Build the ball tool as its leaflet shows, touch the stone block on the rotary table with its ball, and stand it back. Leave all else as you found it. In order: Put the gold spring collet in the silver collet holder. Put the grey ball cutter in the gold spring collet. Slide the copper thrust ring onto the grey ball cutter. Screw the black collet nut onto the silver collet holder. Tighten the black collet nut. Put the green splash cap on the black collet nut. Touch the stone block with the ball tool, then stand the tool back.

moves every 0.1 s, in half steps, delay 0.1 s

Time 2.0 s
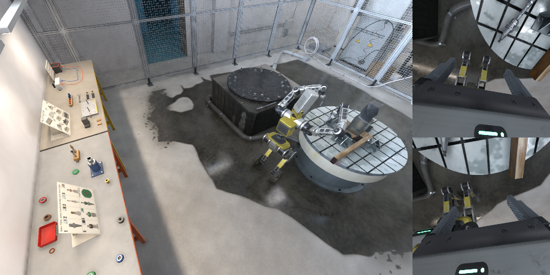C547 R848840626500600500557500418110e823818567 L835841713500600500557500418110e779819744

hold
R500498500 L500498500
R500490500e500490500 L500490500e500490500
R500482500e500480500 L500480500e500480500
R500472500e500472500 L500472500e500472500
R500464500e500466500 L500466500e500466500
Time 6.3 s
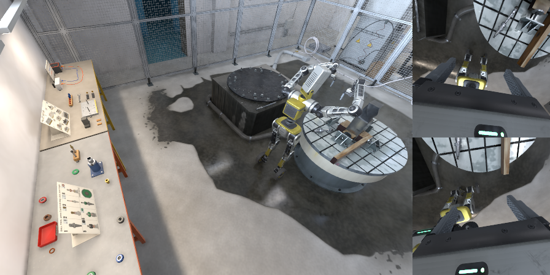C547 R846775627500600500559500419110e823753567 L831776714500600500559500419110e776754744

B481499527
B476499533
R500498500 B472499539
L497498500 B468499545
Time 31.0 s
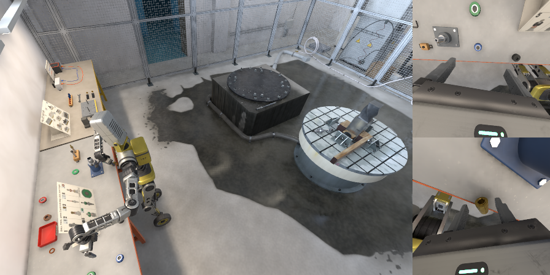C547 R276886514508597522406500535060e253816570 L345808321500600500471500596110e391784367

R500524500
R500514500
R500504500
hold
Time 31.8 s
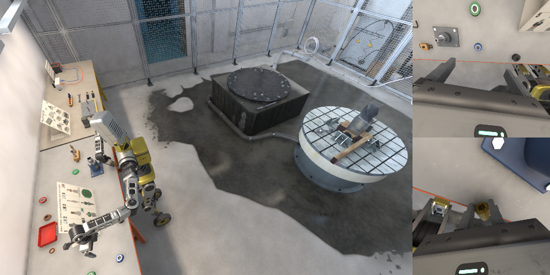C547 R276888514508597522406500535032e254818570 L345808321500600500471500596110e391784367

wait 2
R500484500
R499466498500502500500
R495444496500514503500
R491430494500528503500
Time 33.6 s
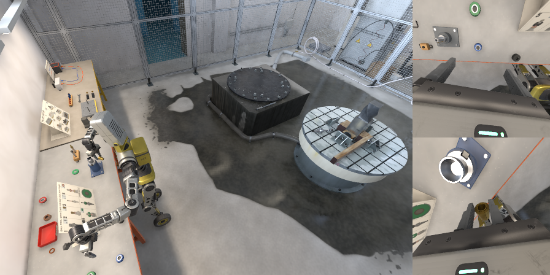C547 R262844507503600500539499592032e256799578 L345808321500600500471500596110e391784367

R473434497523548537500e462452439
R470430499535532551500e459418409
R466432500544526557500e470388397
R461440500546526556500e490378395
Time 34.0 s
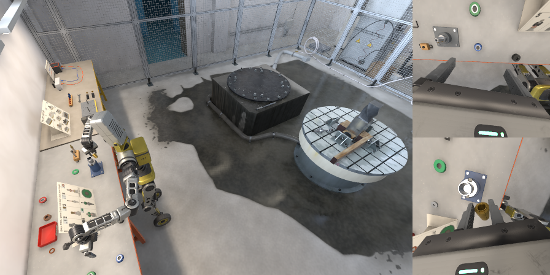C547 R254828506468590530566498575032e249783561 L345808321500600500471500596110e391784367

R452464497549526553500e505386385
R444490493550524551500e516406369
R452518494552524547500e519438355
R466534497550522541500e521474351
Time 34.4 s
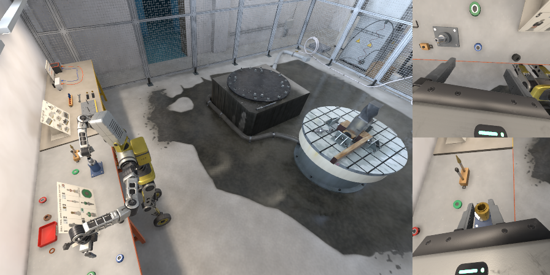C547 R244827505449555567579499561032e251763533 L345808321500600500471500596110e391784367

R480534499541516530500e520496379
R490524500525510519500e518504417
R497514500511504509500e510502459
R500506500
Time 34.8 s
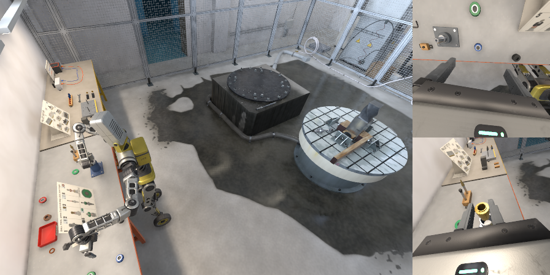C547 R242831505448536578583500556032e255763514 L345808321500600500471500596110e391784367

hold
hold
R501512502e500502493
R501522502e503504483
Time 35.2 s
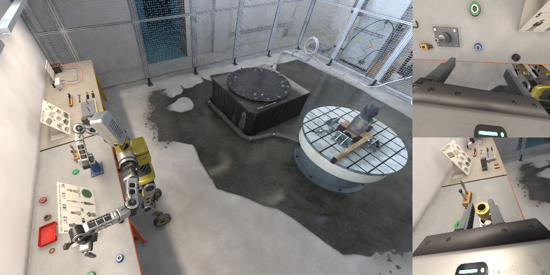C547 R242833506448536577583500556032e255763513 L345808321500600500471500596110e391784367

R500528500e506504477
R500530500e504510478
R500530500
R500530500
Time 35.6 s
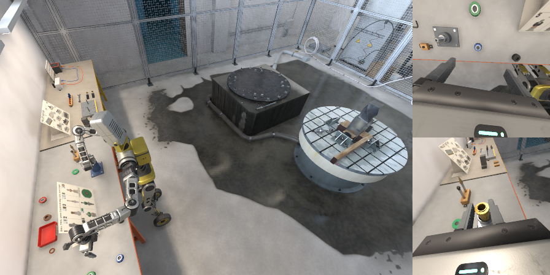C547 R242839506448536577583500556032e255765509 L345808321500600500471500596110e391784367

R502528499
R502524499
R500514500
R500506500500500500528
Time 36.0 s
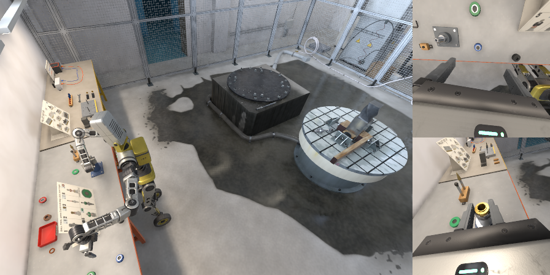C547 R242844506448536578583500556032e254769507 L345808321500600500471500596110e391784367

R500502500
hold
hold
hold
hold
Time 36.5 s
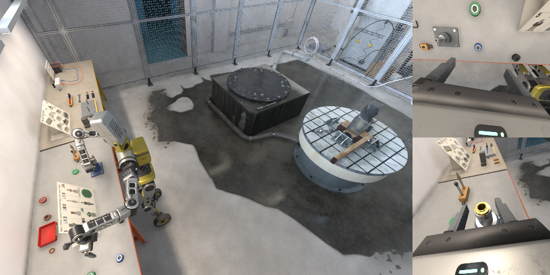C547 R242844506448536577583500556060e254769507 L345808321500600500471500596110e391784367

R498482501
R489468505496500498487
R459474521482500488500
R426488541468500478497
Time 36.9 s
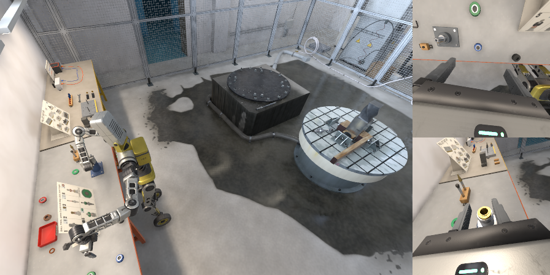C547 R238839507450542575583500556047e254764515 L345808321500600500471500596110e391784367

R409496551460500474500
R405500549459500473500e490510661
R405504546457500474500e491548662
R407506548456500472500e497572650
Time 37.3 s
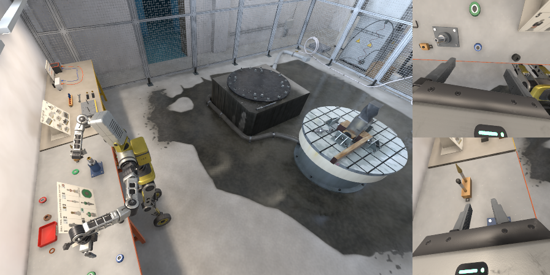C547 R215839519464575555583500555044e251766548 L345808321500600500471500596110e391784367

R406512551456498472500e506578620
R406518551457500474500e511562582
R408528547457500474500
R413536543459498473500
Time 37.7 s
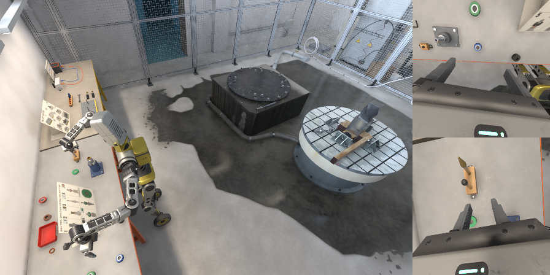C547 R196844529482595527583500555044e252779567 L345808321500600500471500596110e391784367

R420546539460498474500
R428550533461500476500
R444542524470500482500
R463530513479500488500
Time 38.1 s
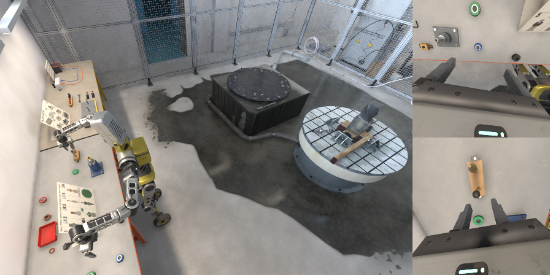C547 R183852536497600505583500555044e249788564 L345808321500600500471500596110e391784367

R482516503488498494500
hold
R498500497
hold
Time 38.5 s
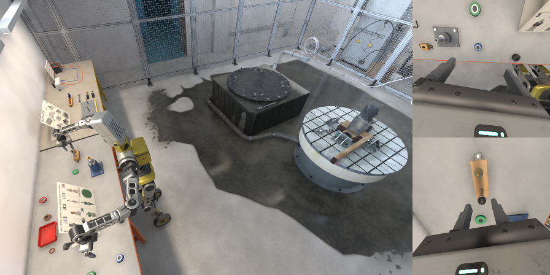C547 R180854537500600500583500556044e248791561 L345808321500600500471500596110e391784367

hold
R502516499
R502534499
R503548500
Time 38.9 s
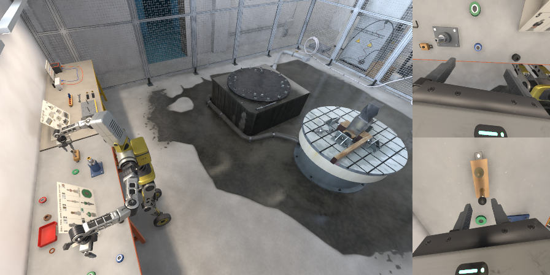C547 R180859537500600500583500556044e247792561 L345808321500600500471500596110e391784367

R502552499
R502548499
R502540499
R502522499
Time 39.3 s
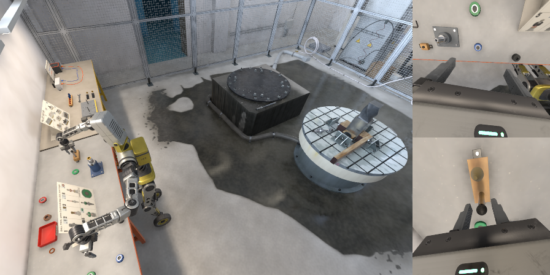C547 R181869536500600500583500556044e247796560 L345808321500600500471500596110e391784367

R500508500
hold
R500500500500500500460
R500500500500500500460
R500500500500502500460
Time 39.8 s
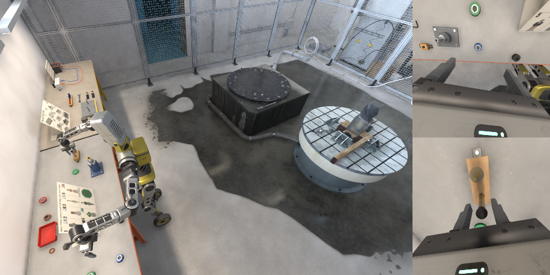C547 R181869536500600500583500556027e247797560 L345808321500600500471500596110e391784367

R500498500500502500490
R500498500500500500490
R500498500501500502490
hold
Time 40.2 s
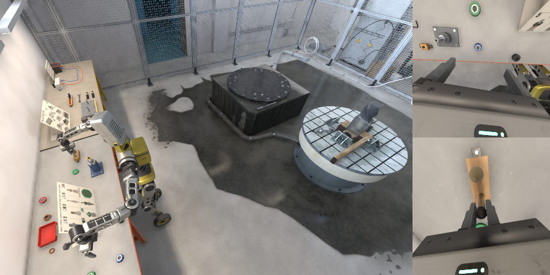C547 R181869536500600500583500555021e247797560 L345808321500600500471500596110e391784367

R500498500500500500500
hold
R500500500
hold
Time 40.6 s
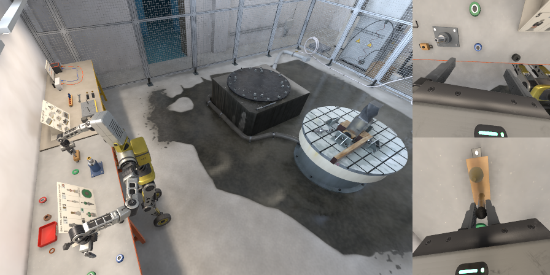C547 R181869536500600500583500555021e247797560 L345808321500600500471500596110e391784367

hold
R500482500
R500462500
R505432497
R511408495
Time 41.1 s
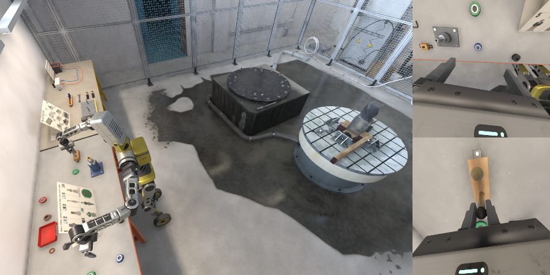C547 R181861536500600500583500555021e247793562 L345808321500600500471500596110e391784367

R524398488e516448523
R536400482
R543402478
R547402477
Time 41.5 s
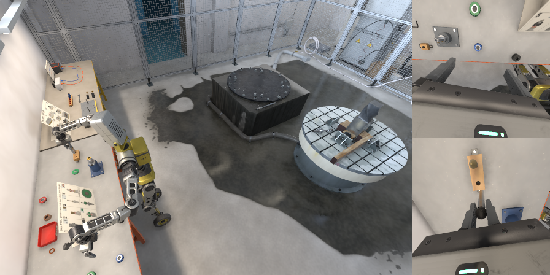C547 R189837532499600500583501555021e251783568 L345808321500600500471500596110e391784367

R551404475
R555410471
R568424465500500497500
R579440460e520476518
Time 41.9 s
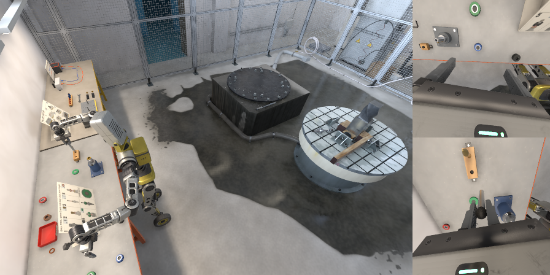C547 R202820526500600500583500555021e256777572 L345808321500600500471500596110e391784367

R589464453e518484519
R595486451e515492519
R597500450e513494515
R598504449e510494510
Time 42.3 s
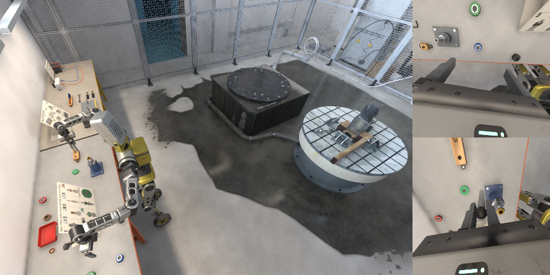C547 R222817516500600501583500555021e259774576 L345808321500600500471500596110e391784367

R597508450e505494504
R592510453e502492499
R570508464e499492496
R544506476e499494496
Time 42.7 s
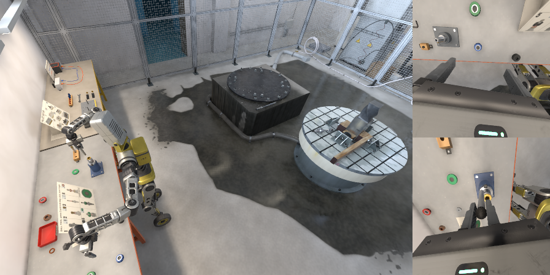C547 R238818508499600501583500555021e260773576 L345808321500600500471500596110e391784367

R521502488
R507500495
hold
hold
R507506493498500501500
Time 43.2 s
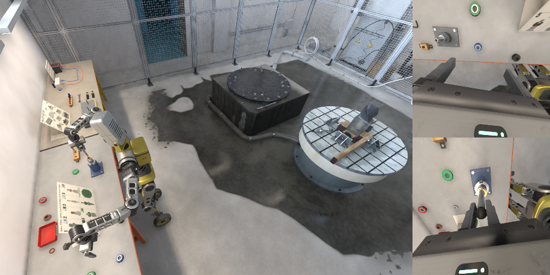C547 R241819506500600500583500555021e260772575 L345808321500600500471500596110e391784367

R512512486497500502500
R511514488
R504514492
R500516497
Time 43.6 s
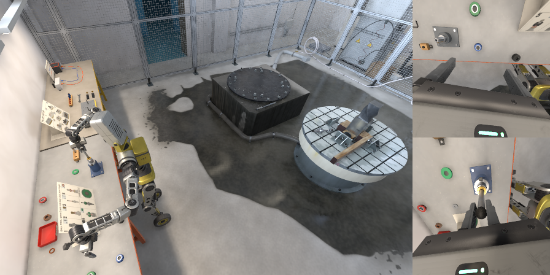C547 R243822504499600499583501555021e259773575 L345808321500600500471500596110e391784367

R500518500
R500528500
R500538500
R502538499
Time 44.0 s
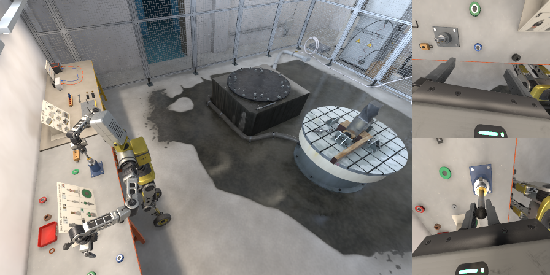C547 R243827504499600499583501555021e258775575 L345808321500600500471500596110e391784367

R500528500
R500520500
R501516502
R501510502
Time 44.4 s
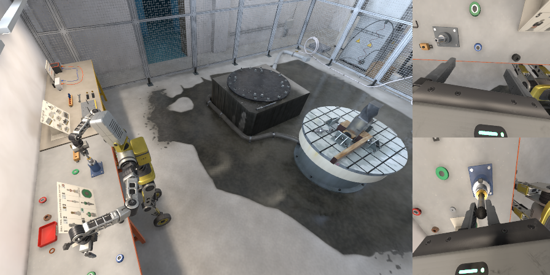C547 R243832504499600499583501555021e258777575 L345808321500600500471500596110e391784367

hold
R502502499
R502496499
R502494499
hold
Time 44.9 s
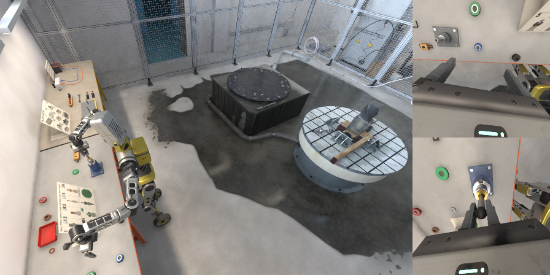C547 R243833504499600499583502555021e258777575 L345808321500600500471500596110e391784367

hold
R502496499500500500523 L481498504497500509460
R500498500 L459496507494500519460
R501500502 L448496509494500523460e499516496
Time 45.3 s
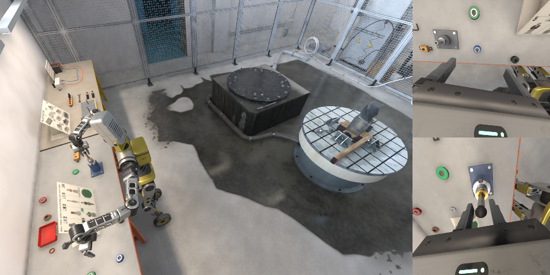C547 R243832504499600499583502555044e258777575 L339808322491600497471500596068e392785367

R501500502 L451498507495500521478
R500486500 L471500503496500512500
R498466501502500499500e505484497 L490498502
R482442505500502497500e505478494 L498500501500500503500
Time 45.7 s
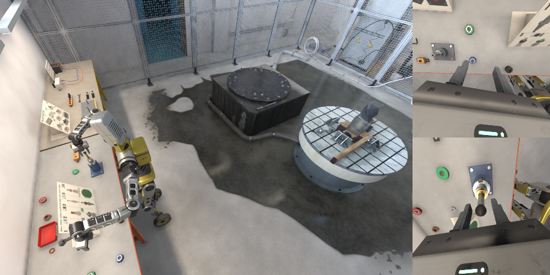C547 R243829504499600499583501555044e258775575 L334807323484599495471500596056e392787367

R458428510500504497500e504476492 L500500500
R431438516502508499500
R408456522503510500500
R398466525500512500500
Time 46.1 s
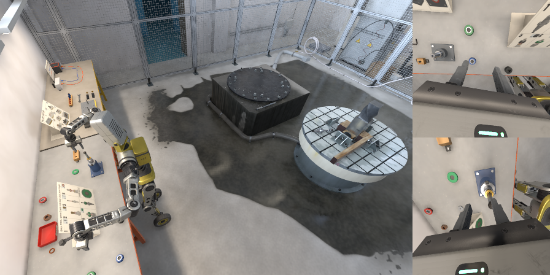C547 R229816507501600500586500551044e258772572 L334807323483598495471500596056e392787367

R397468523500512500500
R399468524501512502500
R406470522501512502500
R427476517501510502500
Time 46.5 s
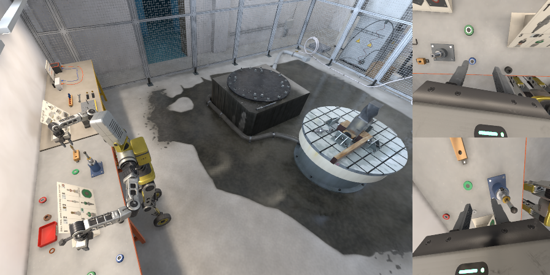C547 R206808513501600499591499542044e254770564 L334807323483598495471500596056e392787367

R452486511
R477494506
R491498501501502502500
hold
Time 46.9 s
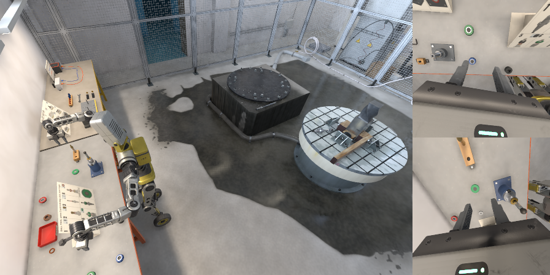C547 R201807514501600500592499540044e253769560 L334807323483598495471500596056e392787367

R500502500
hold
hold
B500500495
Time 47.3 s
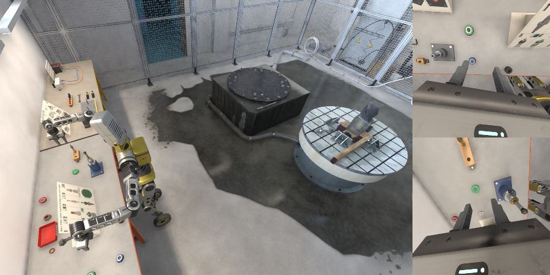C547 R201807514500600500592499540044e253769560 L334807323483598495471500596056e392787367

B499500487
B498500478
L498498501 B496500469
R501500502 B496500460
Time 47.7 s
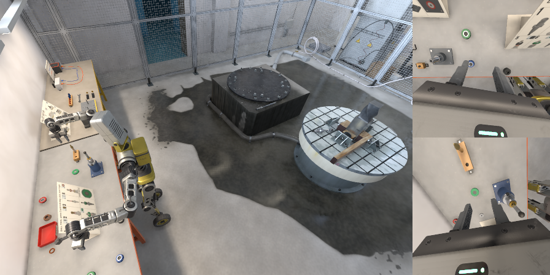C547 R204807526500600500594499533044e258769567 L322807325483598496478500598056e385787365

L498500501 B495500452
R500500503 B495500444
L498500501 B494501438
B493501432
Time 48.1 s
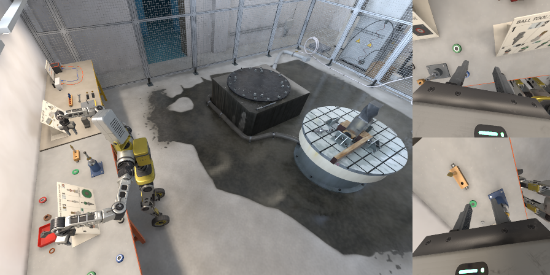C547 R215807552500600500599500516044e274769582 L296807334483598499496500600056e366787362

B492500427
R501500502 B492500423
B492501420
L498500501 B492501419
